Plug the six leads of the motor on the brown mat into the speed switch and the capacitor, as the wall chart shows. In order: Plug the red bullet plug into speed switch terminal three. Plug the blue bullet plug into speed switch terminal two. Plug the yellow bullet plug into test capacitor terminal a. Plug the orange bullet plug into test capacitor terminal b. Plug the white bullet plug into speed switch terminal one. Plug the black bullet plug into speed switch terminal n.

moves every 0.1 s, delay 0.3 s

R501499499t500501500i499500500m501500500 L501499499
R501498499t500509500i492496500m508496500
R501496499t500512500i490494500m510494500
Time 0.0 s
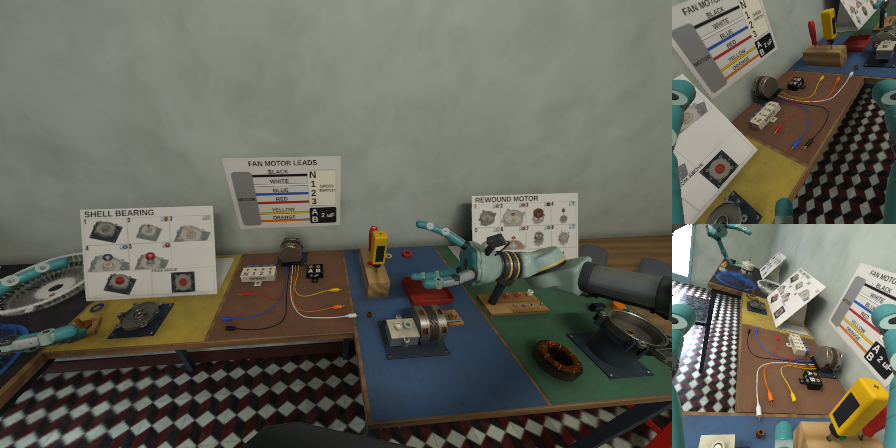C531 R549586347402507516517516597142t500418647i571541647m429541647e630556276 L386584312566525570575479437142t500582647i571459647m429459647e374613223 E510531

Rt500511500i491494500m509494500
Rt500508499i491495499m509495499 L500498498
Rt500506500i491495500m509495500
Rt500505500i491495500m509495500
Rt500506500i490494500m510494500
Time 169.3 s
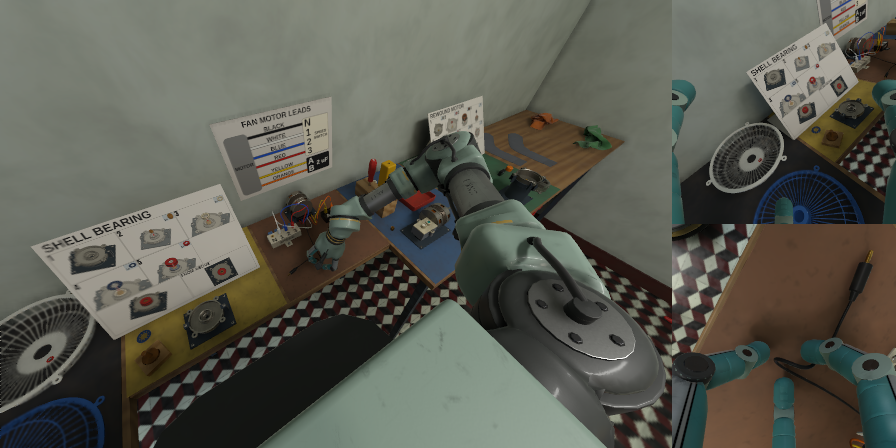C548 R488665355469595507444476579028t500478647i519512647m481511646e562566352 L359579214502525597598479504142t500582647i571459647m429459647e411607140 E467548

R497473499494510500500
R494474499489516499500
R491477499485523498500
R490481499482527497500
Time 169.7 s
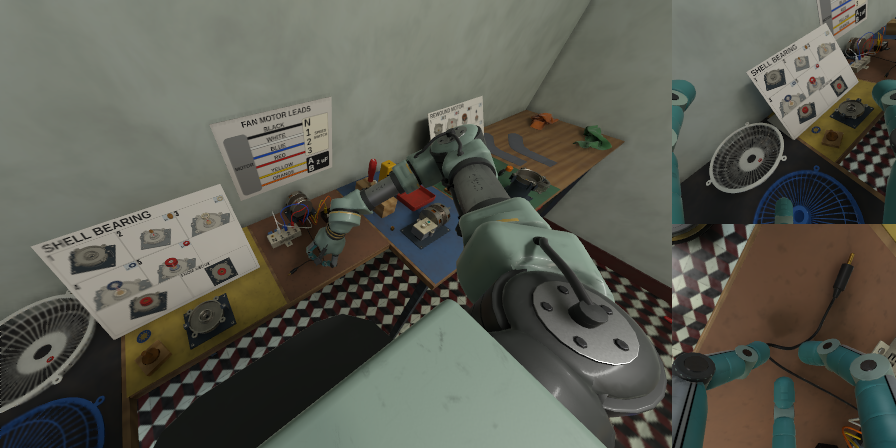C548 R488658355470595506447478582028t500478647i519511647m481511646e564562352 L359579214502525597598479504142t500582647i571459647m429459647e411607141 E467548

R489485499480530497500
R488489498479531497500
R488493498479532498500
R487495498479532498500
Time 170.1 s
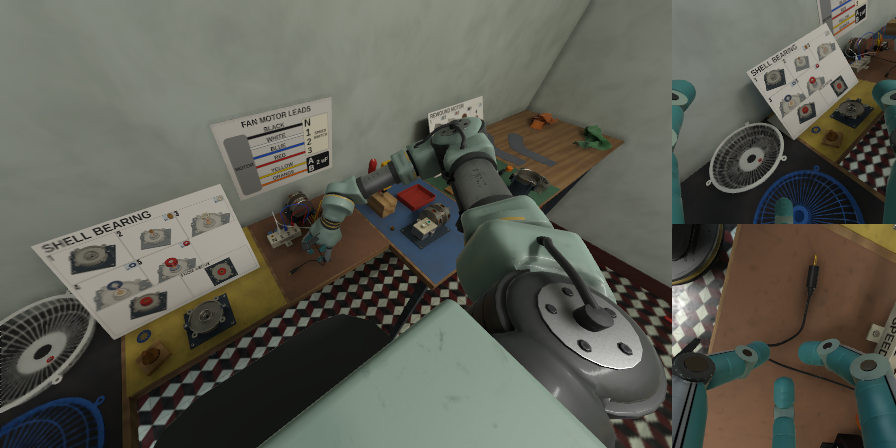C548 R485652355472596497471495595028t500478647i519511647m481511646e562560352 L359579214502525597598479504142t500582647i571459647m429459647e411607141 E467548

R488497498479532497500
R487499498479532497500
R486500498479531497500
R486502498479531498500
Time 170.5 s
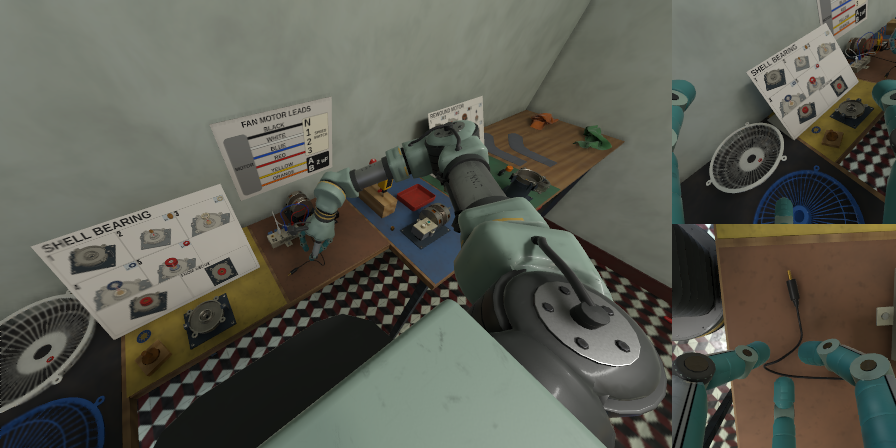C548 R481650354472595484506518598028t500478647i519511647m481511646e559562353 L359579214502525597598479504142t500582647i571459647m429459647e411607140 E467548

R485504498479531498500
R484507498480531498500
R484511497481528498500
R485515497484525498500e487517499
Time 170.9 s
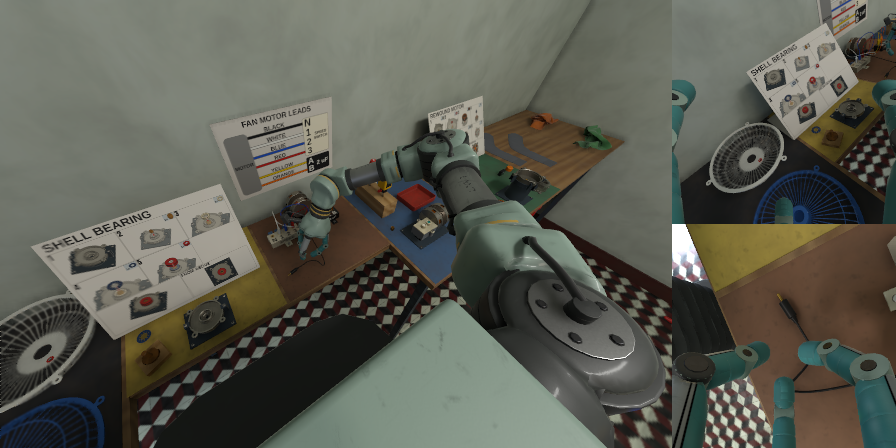C548 R476651353468591473539539584028t500478647i519511647m481511646e557567353 L359579214502525597598479504142t500582647i571459647m429459647e411607140 E467548

R488519496488518499500e489516498
R490519496493512499500e488516498
R494514496
hold
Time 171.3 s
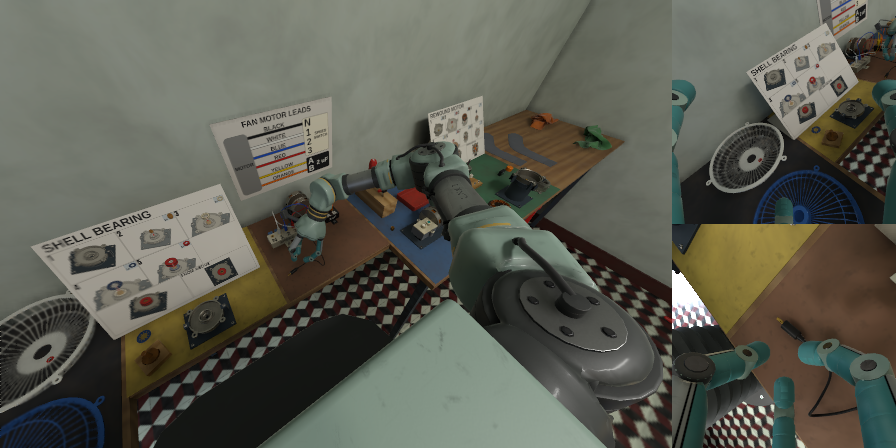C548 R470655352461586466561552560028t500478647i519511647m481511646e553572352 L359579214502525597598479504142t500582647i571459647m429459647e411607140 E467548

hold
hold
hold
R499504498496498505500
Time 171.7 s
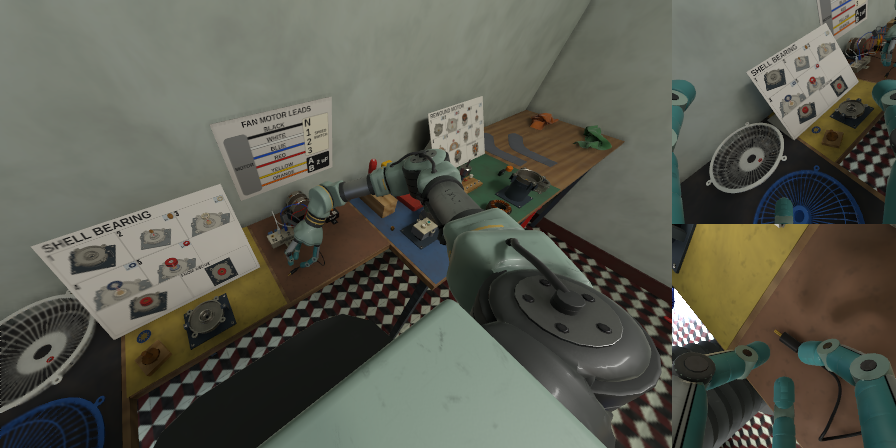C548 R468659351460585466564553555028t500478647i519511647m481511646e551576352 L359579214502525597598479504142t500582647i571459647m429459647e411607140 E467548

R497509496492496509500
R495515495490495511500
R494518494490495511500
R495518495
R496517495
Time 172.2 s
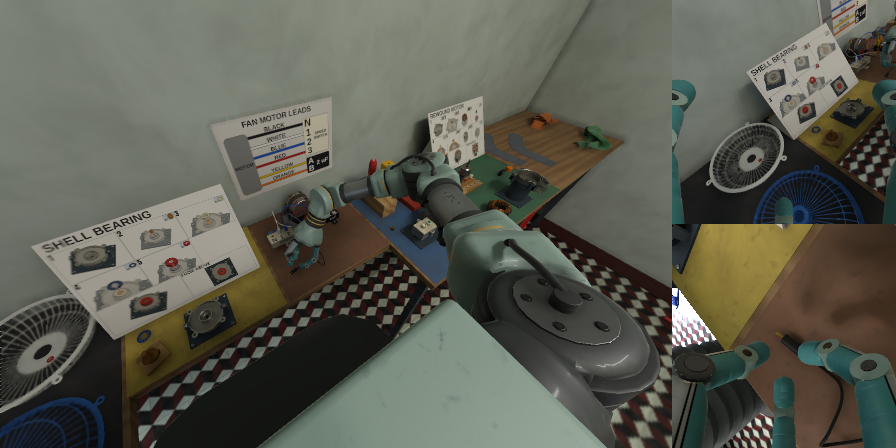C548 R468661350456581461560559554028t500478647i519511647m481511646e551581350 L359579214502525597598479504142t500582647i571459647m429459647e411607141 E467548

R498515497
R500514498
R501510499
hold
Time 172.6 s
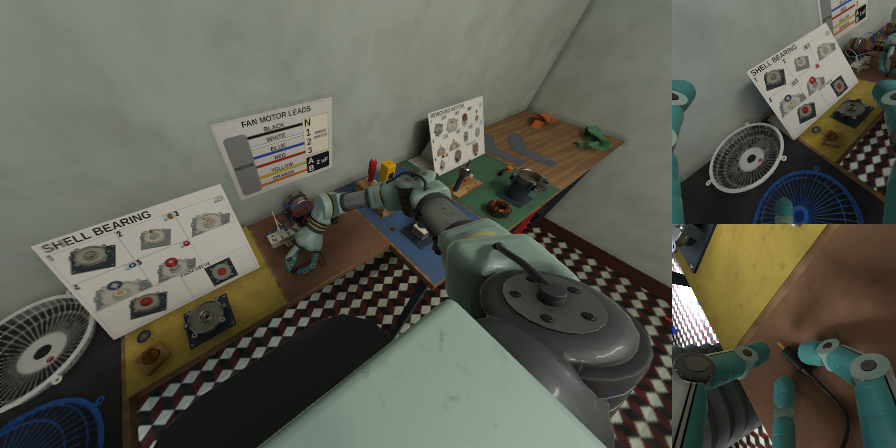C548 R465666348452574453553567552028t500478647i519511647m481511646e548588348 L359579214502525597598479504142t500582647i571459647m429459647e411607140 E467548

R501506498m501503502
Ri501505502m501505502
Ri501506502
Ri501507503
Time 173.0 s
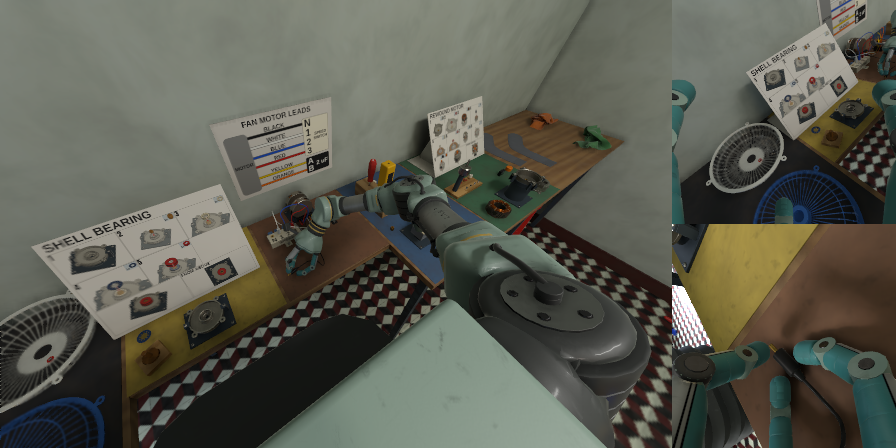C548 R465669349451574454553567552025t500478647i518507645m481506645e547589348 L359579214502525597598479504142t500582647i571459647m429459647e411607141 E467548

Rt500499500i486496496m514497496
Ri485495494m515496495
Rm513497496
Ri495501499m504502500
Ri496503500m504504501
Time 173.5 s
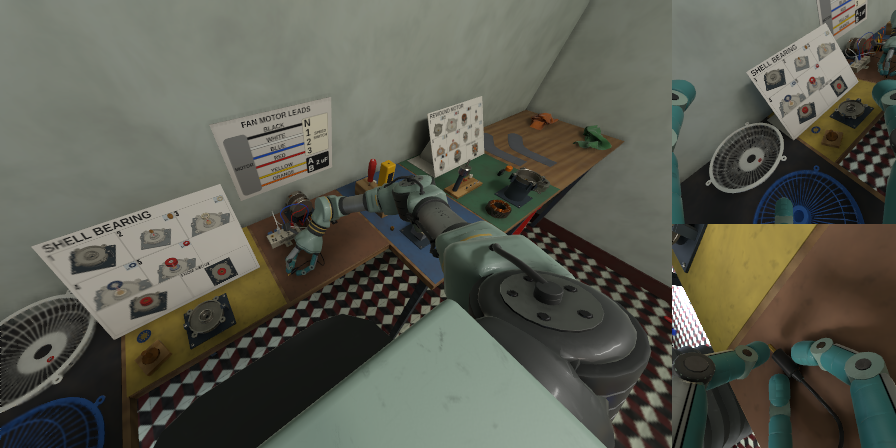C548 R465669349452574454553567552015t500478647i511503643m488503643e547590348 L359579214502525597598479504142t500582647i571459647m429459647e411607141 E467548

Rm503505501
hold
hold
hold
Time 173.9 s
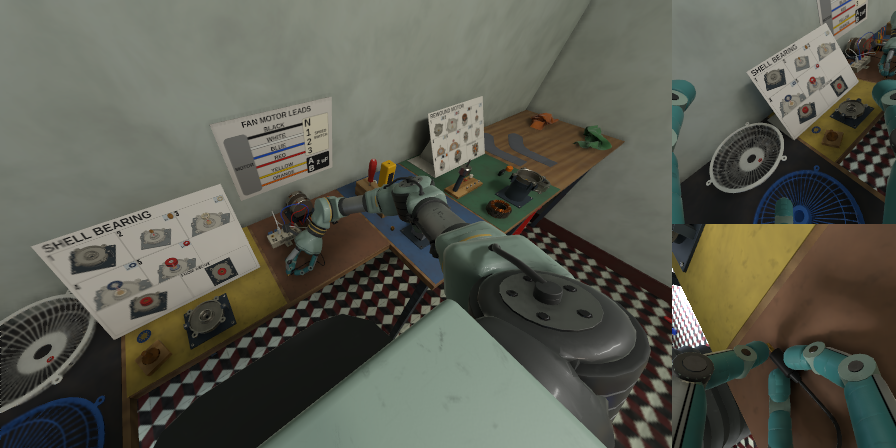C548 R465669349452574454553567552015t500478647i511503644m488503644e547590348 L359579214502525597598479504142t500582647i571459647m429459647e411607141 E467548

hold
Rt500509500i503505503m498505503
Rt500503499i501504501m501504501
Rt500507496i493499497m508500497
Rt500510493i485494492m516495491
Rt500515492i479492488m521492487
Rt500511495i480493488
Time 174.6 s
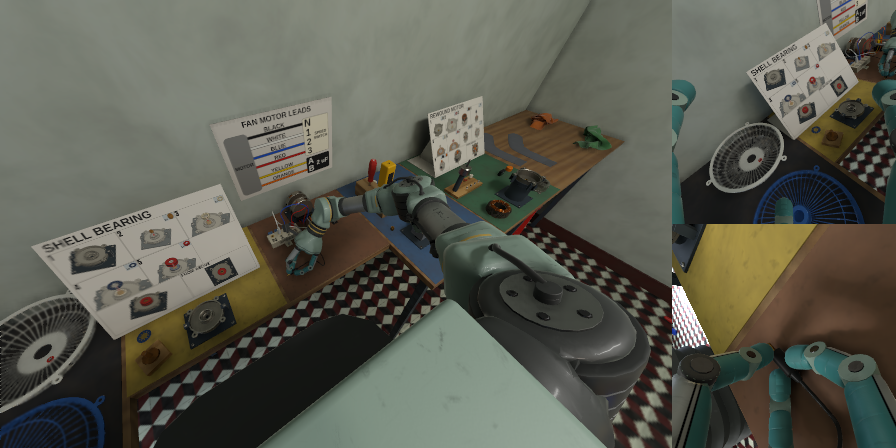C548 R465669349452574454553567552012t500483646i512503644m488503645e547590348 L359579214502525597598479504142t500582647i571459647m429459647e411607141 E467548

Rt500508496
Rt500506497
R502498499
R502491499i480495488
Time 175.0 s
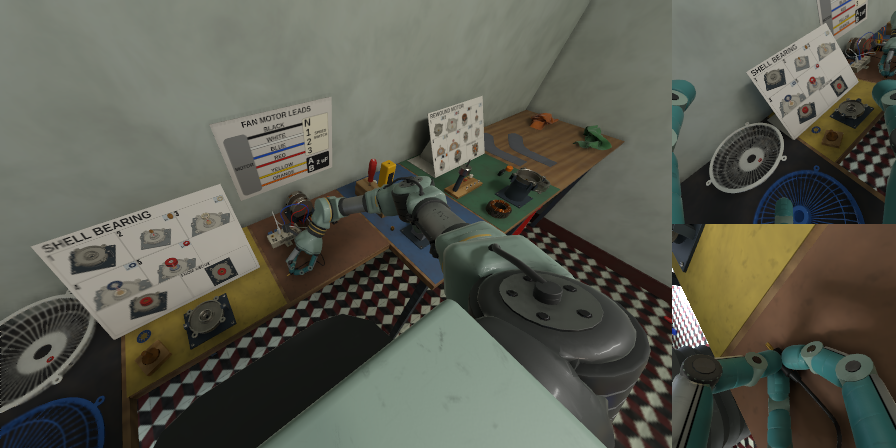C548 R465669349452574453553567552004t500490642i510501643m490501643e547590348 L359579214502525597598479504142t500582647i571459647m429459647e411607141 E467548

R501481499501499499500m520495488
R501468500503498499500
R499460501508496498500
R496457503515492496500
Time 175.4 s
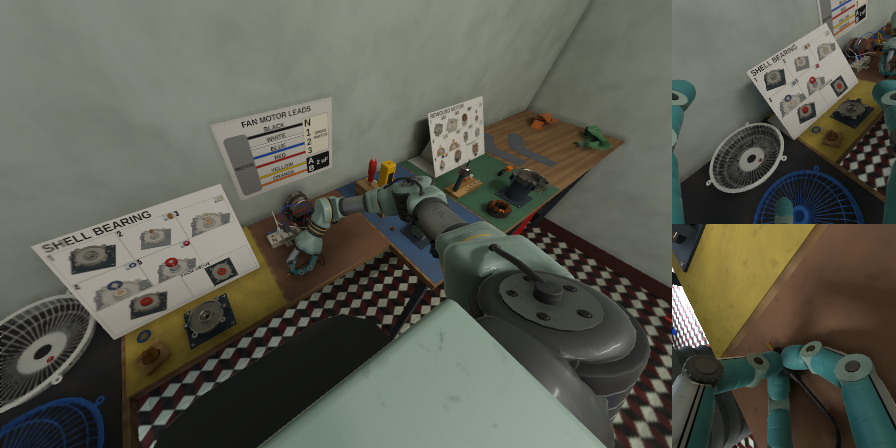C548 R465669348452574453553567552004t500491641i510500643m490500643e548588348 L359579214502525597598479504142t500582647i571459647m429459647e411607140 E467548

R491461506523487493500
R487468509529484491500t500504498
R484476512533482490500i479496488m521495488
R482482514535481490500
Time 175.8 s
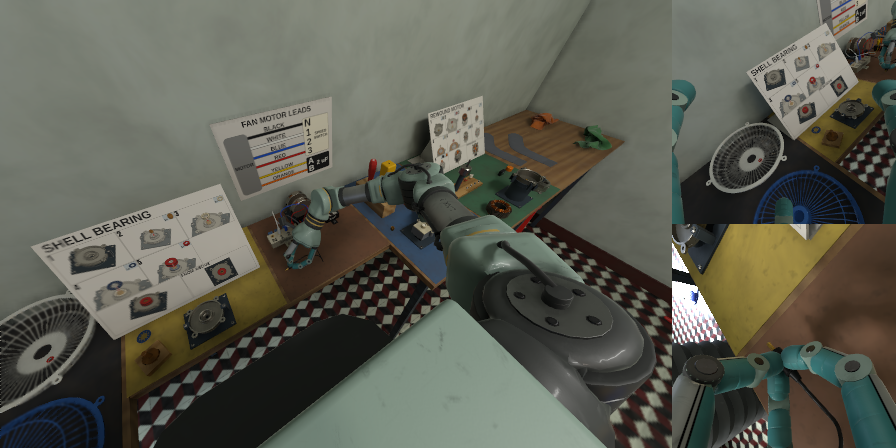C548 R465657349456580459552560561003t500491641i510500643m490500643e549577351 L359579214502525597598479504142t500582647i571459647m429459647e411607140 E467548

R481487515535480490500m521496487e454456501
R481490515535480490500i479496487e449460498
R481492517535481490500e449467494
R481494518536481490500e446473490
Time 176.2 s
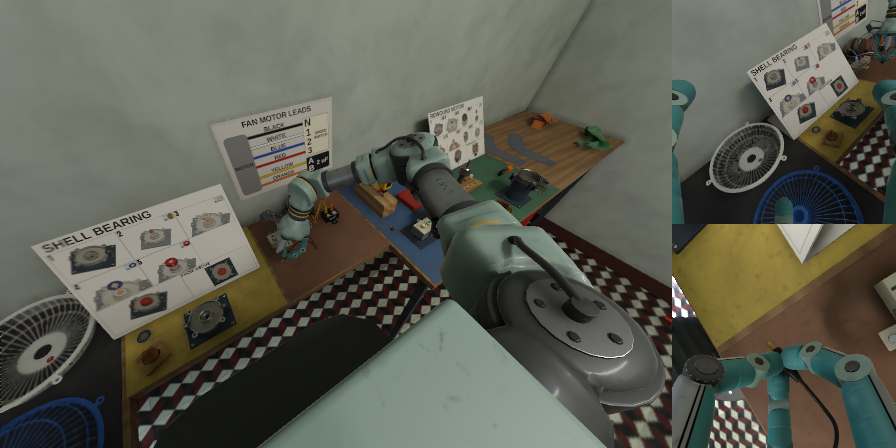C548 R460650354471594483542528586003t500491641i510500643m490500644e538562354 L359579214502525597598479504142t500582647i571459647m429459647e411607140 E467548

R481495519536481490500e447479487
R480496520536481490500i478497487e453491487
R480498522535481490500e453500485
R480500525535481490500m522496487e456505484
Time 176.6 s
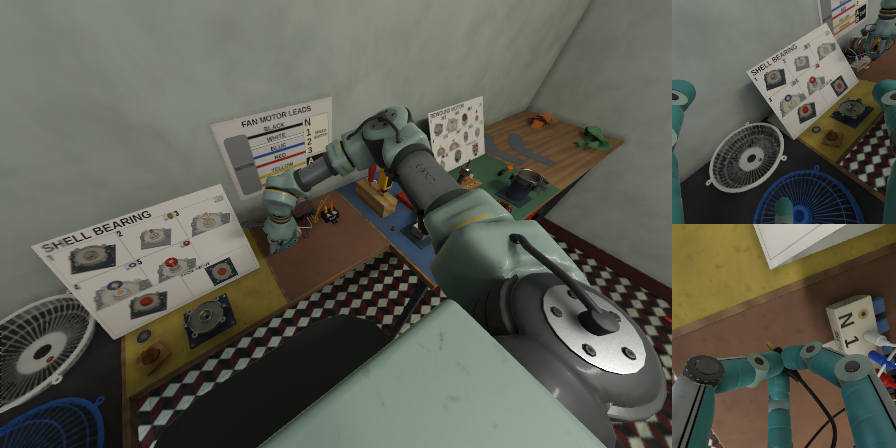C548 R454648360482597516523489597003t500491641i510500643m490501643e522552351 L359579214502525597598479504142t500582647i571459647m429459647e411607140 E467548

R481504528533482491500e455509482
R483508530530484491500
R486513528524487493500t500503498
R491520523517491495500m522497486
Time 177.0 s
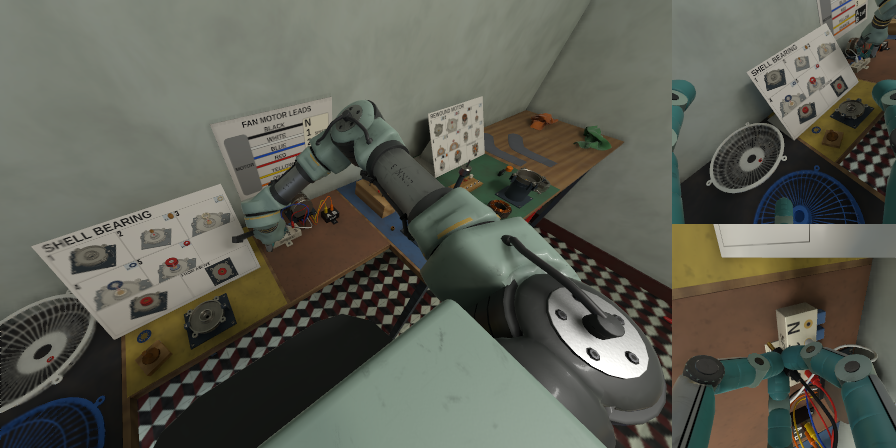C548 R447648369486586548500451587003t500491641i510501643m490501643e508552347 L359579214502525597598479504142t500582647i571459647m429459647e411607141 E467548

R495520516511494498500
R499515508t500505497i478497486m522496486
Rt500507497i480493488m521493488
hold
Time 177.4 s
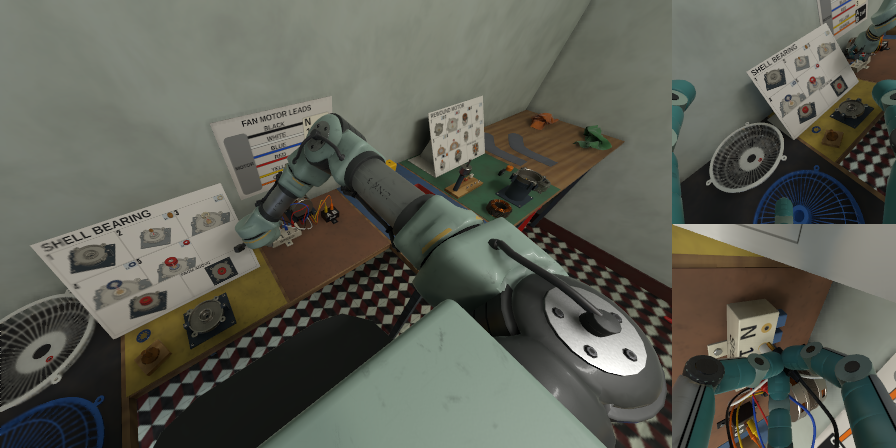C548 R443652378484573567484431571003t500491641i510501643m490501643e500558343 L359578214502525597598479504142t500582647i571459647m429459647e412606141 E467548

hold
Rt500508496i478493487m522493486
hold
R501500499500500499500
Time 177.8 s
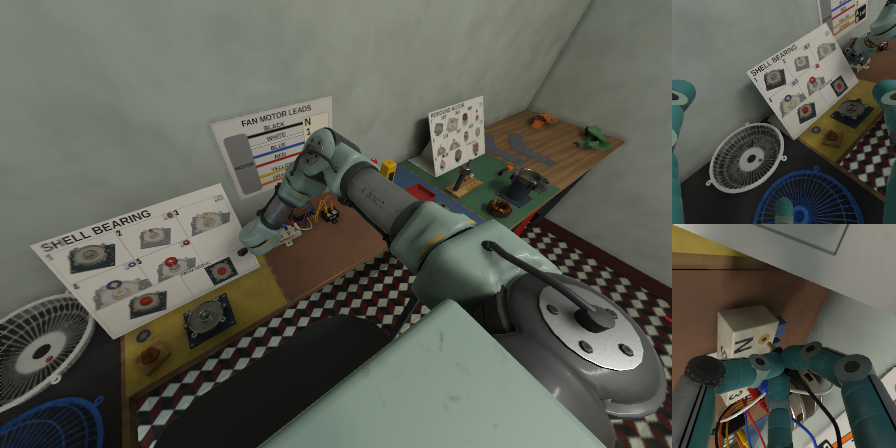C548 R442655379483570569483429568003t500492641i510500644m490500644e499560342 L359578214502525597598479504142t500582647i571459647m429459647e411606140 E467548

R501501498500499499500m522492486
R501502498
R502502499
R502502501t500508496
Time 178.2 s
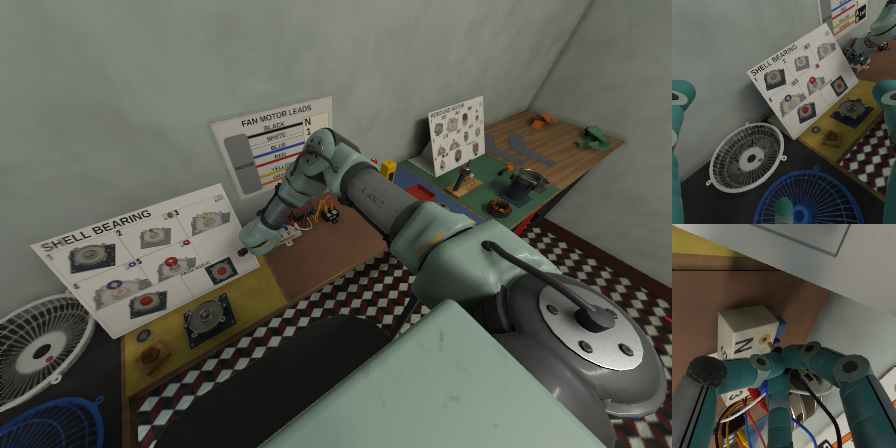C548 R442655379483570569482429568002t500493642i510500644m490500644e499561342 L359578214502525597598479504142t500582647i571459647m429459647e411606141 E467548

R502502502
R502503502i477493486m523493486
R502503500t500507496
Rm523493485
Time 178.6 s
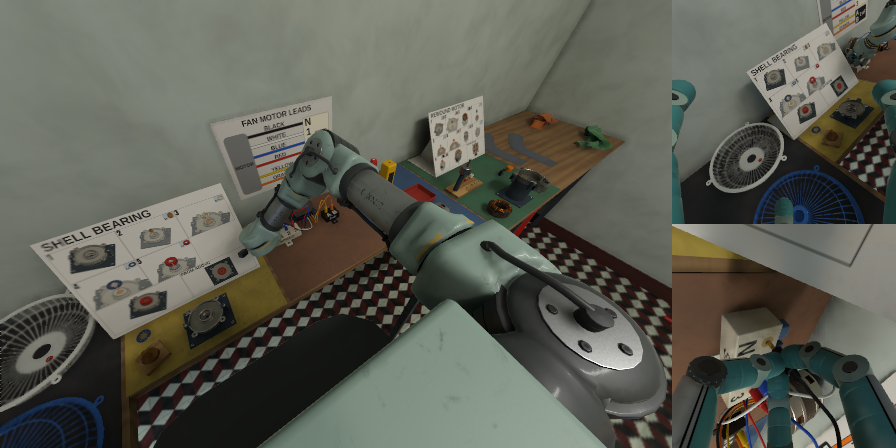C548 R442656379483571569481429568001t500494641i510500644m490499644e499561342 L359578214502525597598479504142t500582647i571459647m429459647e411606141 E467548

Ri477492485
hold
hold
R501502499t500505498i479493487m521493487
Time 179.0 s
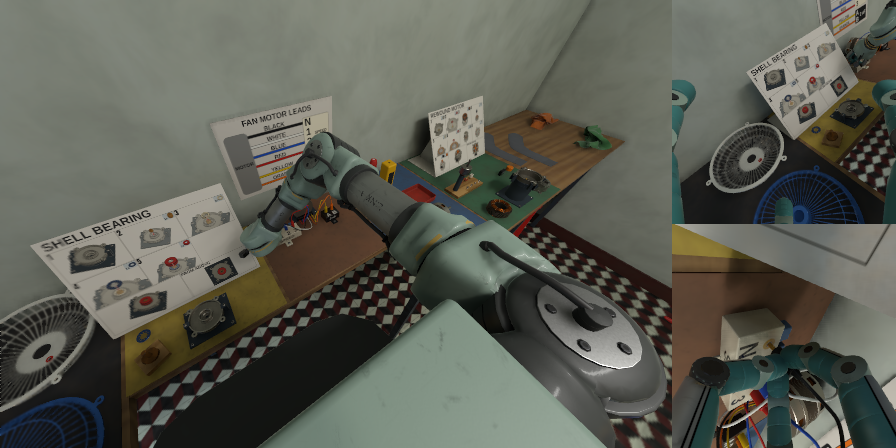C548 R442657379483570569481429568000t500495641i510500645m490500645e499562342 L359578214502525597598479504142t500582647i571459647m429459647e411606141 E467548

R502503499t500503499i481495489m519495489
R502504499t500502499i482495490m518495490
R502505499i483495491m517495491
Rt500501499i484495491
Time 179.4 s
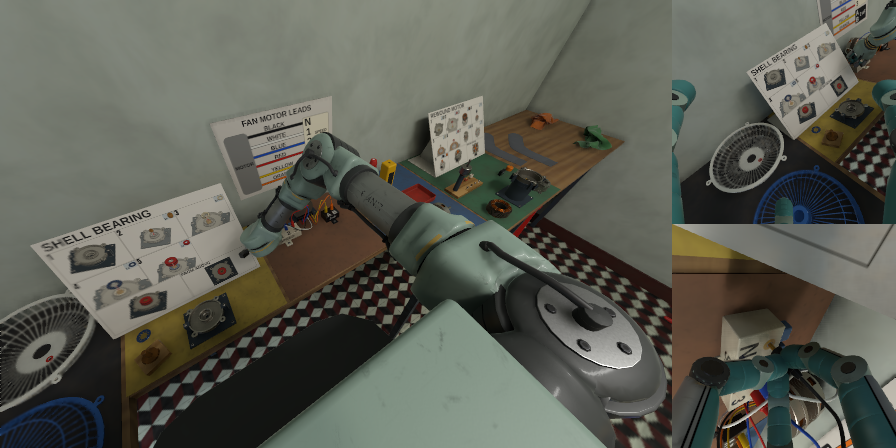C548 R442657379483570569481429568000t500495641i510500645m490500645e499563342 L359578214502525597598479504142t500582647i571459647m429459647e411606141 E467548

R502504499499500499500t500501500i484495492m516495492
R502501499i485496492
Rt500501500m515495492
hold
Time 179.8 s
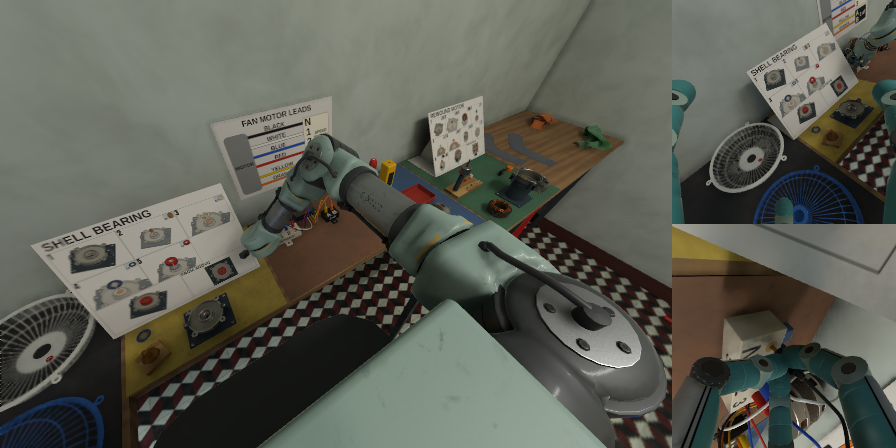C547 R442658380483570569482429568000t500495641i510501645m491501646e499563342 L359578214502525597598479504142t500582647i571459647m429459647e411606141 E467548

R501500500m515496492
hold
Rt500497502i490499496m510498496
R501499500t500493504i495502499m505501499
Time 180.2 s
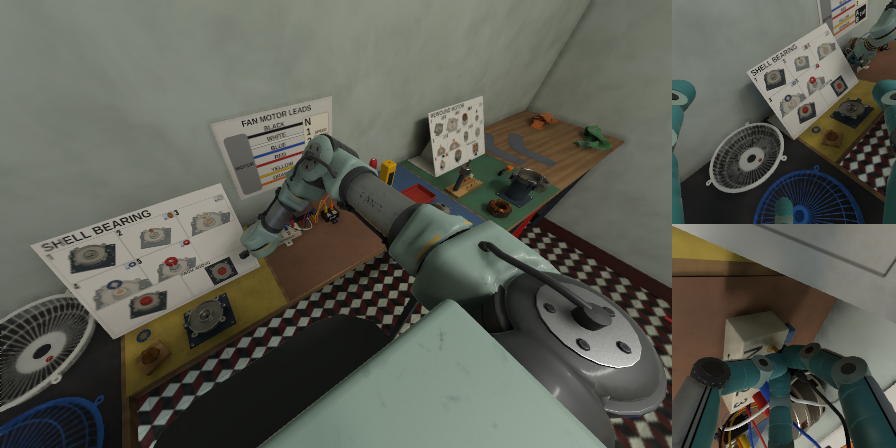C548 R442658379483571569481429568001t500494642i510501646m491501646e499563342 L359578214502525597598479504142t500582647i571459647m429459647e411606141 E467548

Rt500493503m505501498
Ri495501498m505501498
hold
hold
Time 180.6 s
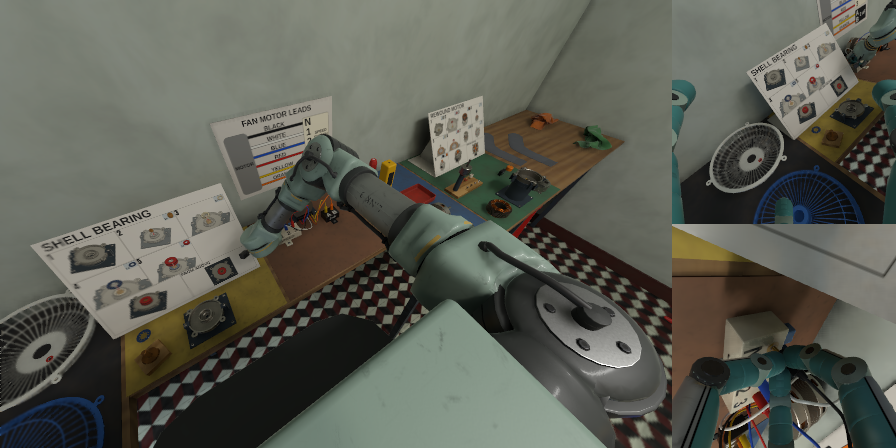C548 R442658379483571568481430568004t500489645i509503646m490502647e498563342 L359578214502525597598479504142t500582647i571459647m429459647e411606141 E467548

Rt500501500i494499498m506500498
Ri503502500m497502500
hold
hold
Ri503502500m497502500
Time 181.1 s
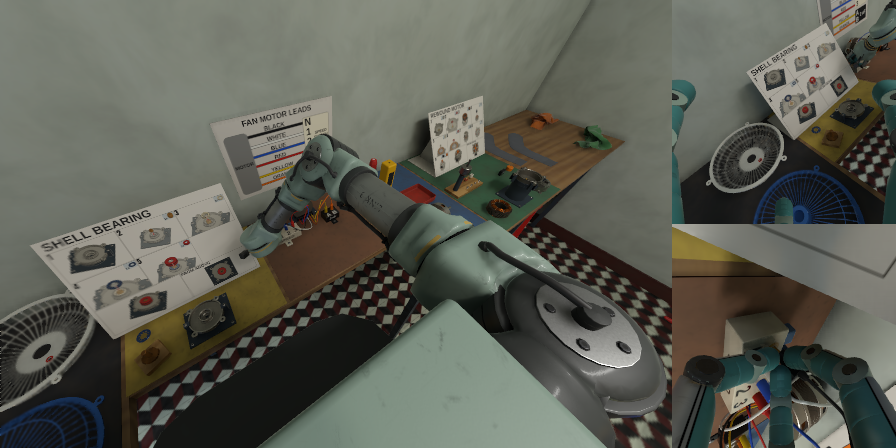C548 R442658379483571568481430568006t500488645i510503646m490502646e499563341 L359578214502525597598479504142t500582647i571459647m429459647e411606141 E467548

Ri502503500m498503500
hold
hold
Ri500501501
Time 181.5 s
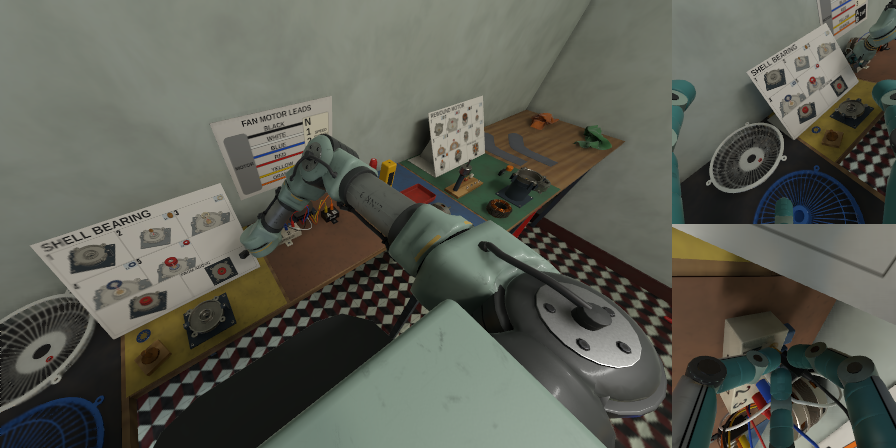C548 R442658379483571568481430568010t500488645i513505646m487505646e499563341 L359578214502525597598479504142t500582647i571459647m429459647e411606140 E467548

hold
Rm500501500
hold
hold
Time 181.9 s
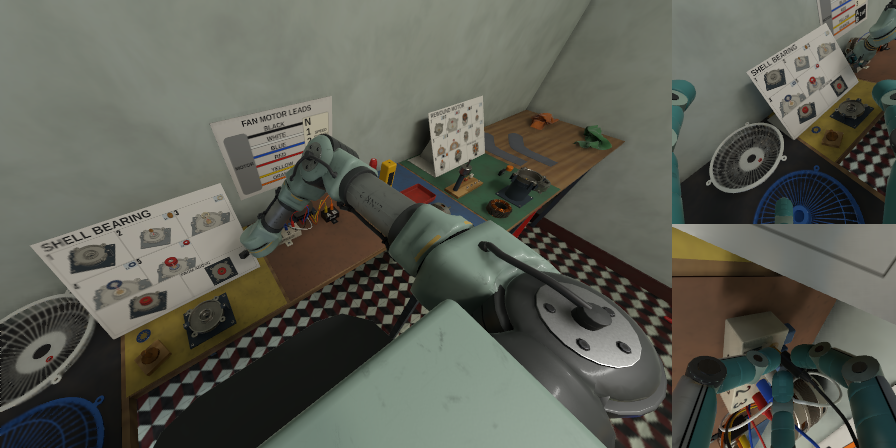C548 R442658379483571568481430568013t500488645i514508647m486507646e499563341 L359578214502525597598479504142t500582647i571459647m429459647e411606141 E467548

hold
hold
hold
hold
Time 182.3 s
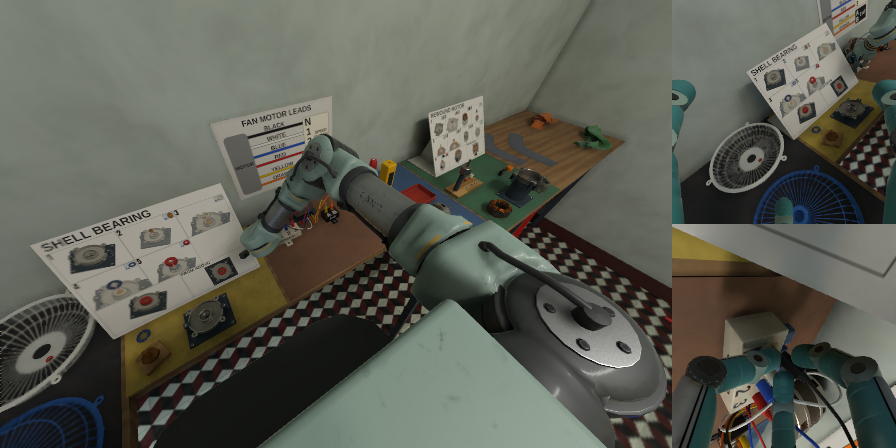C548 R442658379483571568481430568013t500488645i513508647m486507646e499563341 L359578214502525597598479504142t500582647i571459647m429459647e411606141 E467548

hold
hold
hold
hold
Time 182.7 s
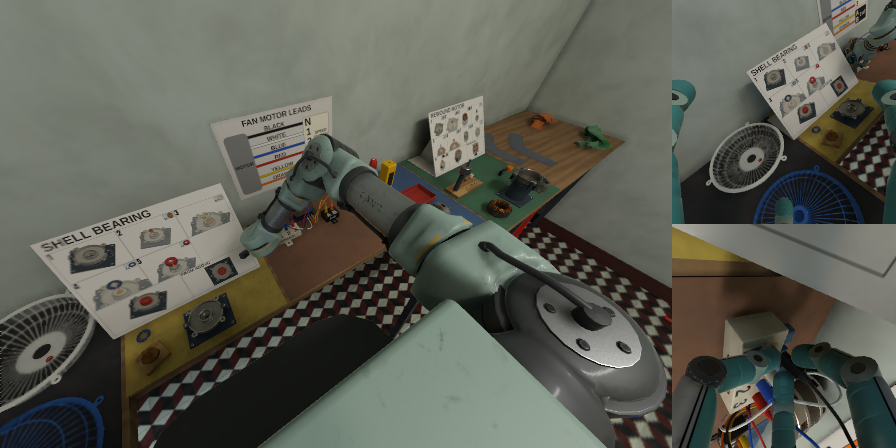C548 R442658379483571568481430568013t500488645i513508647m486507646e499563341 L359578214502525597598479504142t500582647i571459647m429459647e411606141 E467548

Rt500493501i501501499
hold
Rt500494501i501501500
hold
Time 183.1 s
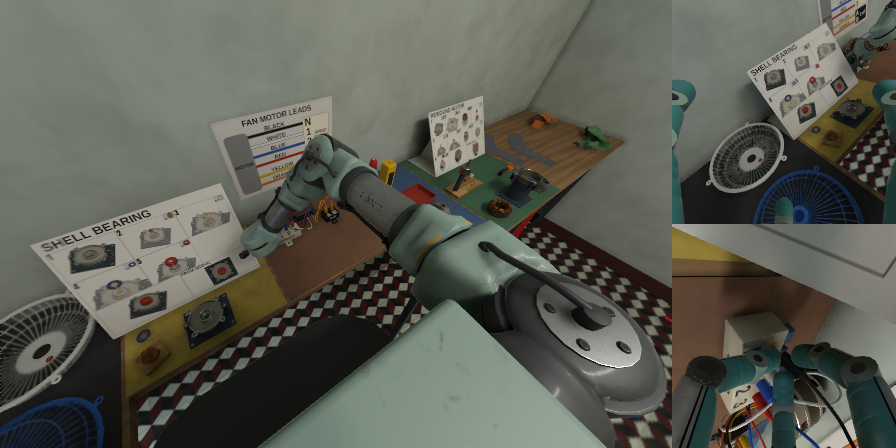C548 R442658379483571568481430568013t500488645i513508647m486507646e499563341 L359578214502525597598479504142t500582647i571459647m429459647e411606141 E467548

hold
hold
hold
hold
hold
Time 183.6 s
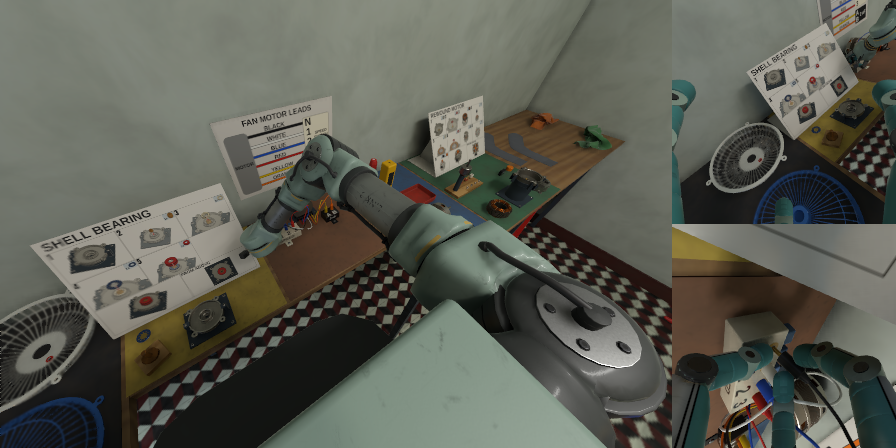C548 R442658379483571568481430568018t500481646i515509647m486507646e499563341 L359578214502525597598479504142t500582647i571459647m429459647e411606141 E467548

R502499499503500501500
R502499499505500501500
R502499498508500502500
R501499499508500502500
R501499499508500502500t500499501
R502498499507500502500e489503493
